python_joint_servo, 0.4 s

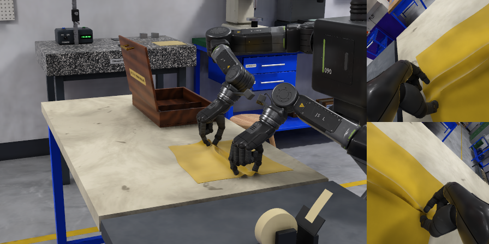R joints 89 33 -104 114 42 -75 93, 472 -83 13, 0 0 -100, 100 -1 0, 2, tips 16 33 122, 17 55 122, 6 44 63, -10 41 57, -21 41 52. L joints 42 37 -47 117 27 -90 52, 476 161 15, 1 0 -100, -100 1 -1, 25, tips 15 -18 124, 15 -74 125, 6 -44 75, -10 -40 67, -22 -39 60. Torso joints 287. Base. Camera 1103 1321 535, -34 -90 -28, -93 36 0
right.servo_j([1.550, 0.577, -1.820, 1.983, 0.735, -1.305, 1.620])
right.gripper.move(0.002)
right.move_thumb(0.016, 0.033, 0.122)
right.move_index(0.017, 0.055, 0.122)
right.move_middle(0.006, 0.044, 0.063)
right.move_ring(-0.010, 0.041, 0.057)
right.move_little(-0.021, 0.041, 0.052)
left.servo_j([0.738, 0.652, -0.813, 2.046, 0.466, -1.563, 0.904])
left.gripper.move(0.025)
left.move_thumb(0.015, -0.018, 0.124)
left.move_index(0.015, -0.074, 0.125)
left.move_middle(0.006, -0.044, 0.075)
left.move_ring(-0.010, -0.040, 0.067)
left.move_little(-0.022, -0.039, 0.060)
torso.move(0.287)
base.move(0.000, 0.000, 0.000)

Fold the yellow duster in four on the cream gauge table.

right.servo_j([1.549, 0.577, -1.821, 1.983, 0.734, -1.305, 1.621])
right.gripper.move(0.000)
right.move_thumb(0.016, 0.038, 0.121)
right.move_index(0.018, 0.049, 0.122)
right.move_middle(0.006, 0.045, 0.063)
right.move_ring(-0.011, 0.043, 0.055)
right.move_little(-0.021, 0.041, 0.051)
left.servo_j([0.735, 0.652, -0.816, 2.042, 0.467, -1.561, 0.904])
left.gripper.move(0.017)
left.move_thumb(0.015, -0.023, 0.124)
left.move_index(0.015, -0.068, 0.125)
